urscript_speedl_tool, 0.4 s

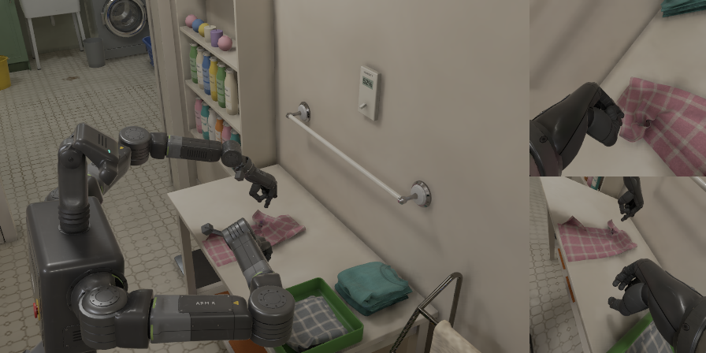R -70 1018 1240, -5 100 6, 37 -4 93, 22, tips 15 28 125, 21 66 125, 4 66 125, -12 66 121, -28 67 109. L -22 1020 1558, 0 100 0, -99 0 -11, 0, tips 21 -44 80, 17 -48 124, 6 -43 74, -10 -40 66, -22 -39 60. Base. Camera 1841, -1 50 86, 100 2 0

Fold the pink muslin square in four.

speedl(in_tool([0.000, 0.000, 0.000, 0.00, 0.00, 0.00]), a=5) # right
rq_move(196) # right
set_thumb([0.000, 0.000, 0.000]) # right
set_index([0.000, 0.000, 0.000]) # right
set_middle([0.000, 0.000, 0.000]) # right
set_ring([0.000, 0.000, 0.000]) # right
set_little([0.000, 0.000, 0.000]) # right
speedl(in_tool([0.000, 0.000, 0.000, 0.00, 0.00, 0.00]), a=5) # left
rq_move(186) # left
set_thumb([-0.010, 0.063, 0.099]) # left
set_index([0.002, -0.100, 0.010]) # left
set_middle([-0.005, -0.060, 0.096]) # left
set_ring([-0.002, -0.019, 0.081]) # left
set_little([-0.001, -0.005, 0.053]) # left
set_base([0.000, 0.000, 0.000])
